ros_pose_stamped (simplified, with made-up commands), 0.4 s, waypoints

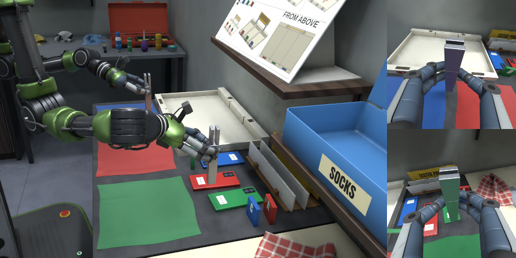R 439 -620 189, 81 -35 -47, -39 -92 0, 16, tips 0 -16 144, 12 17 146, -12 17 146. L 475 -134 165, 85 -25 -47, -28 -96 0, 16, tips 0 17 144, 12 -17 146, -12 -17 146. Base. Camera 21 -1203 625, 47 75 -47, 86 -51 3
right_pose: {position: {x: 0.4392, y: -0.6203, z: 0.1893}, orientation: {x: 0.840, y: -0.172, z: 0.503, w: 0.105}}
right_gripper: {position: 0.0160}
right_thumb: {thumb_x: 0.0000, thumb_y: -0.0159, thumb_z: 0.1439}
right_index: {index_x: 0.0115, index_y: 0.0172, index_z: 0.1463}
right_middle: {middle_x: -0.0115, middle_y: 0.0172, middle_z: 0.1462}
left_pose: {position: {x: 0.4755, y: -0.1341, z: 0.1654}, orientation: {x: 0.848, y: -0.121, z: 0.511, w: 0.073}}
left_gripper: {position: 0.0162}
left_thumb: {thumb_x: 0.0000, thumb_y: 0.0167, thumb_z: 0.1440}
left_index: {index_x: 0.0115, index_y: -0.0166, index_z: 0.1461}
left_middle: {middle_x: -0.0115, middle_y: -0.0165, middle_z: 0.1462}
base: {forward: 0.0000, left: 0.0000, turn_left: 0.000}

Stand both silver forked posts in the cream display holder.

right_pose: {position: {x: 0.4994, y: -0.4607, z: 0.1899}, orientation: {x: 0.847, y: -0.140, z: 0.506, w: 0.085}}
right_gripper: {position: 0.0010}
right_thumb: {thumb_x: 0.0000, thumb_y: 0.0027, thumb_z: 0.1351}
right_index: {index_x: 0.0115, index_y: 0.0005, index_z: 0.1395}
right_middle: {middle_x: -0.0115, middle_y: 0.0005, middle_z: 0.1394}
left_pose: {position: {x: 0.5545, y: -0.0951, z: 0.1737}, orientation: {x: 0.848, y: -0.121, z: 0.510, w: 0.073}}
left_gripper: {position: 0.0018}
left_thumb: {thumb_x: 0.0000, thumb_y: -0.0022, thumb_z: 0.1357}
left_index: {index_x: 0.0115, index_y: -0.0008, index_z: 0.1403}
left_middle: {middle_x: -0.0115, middle_y: -0.0006, middle_z: 0.1402}
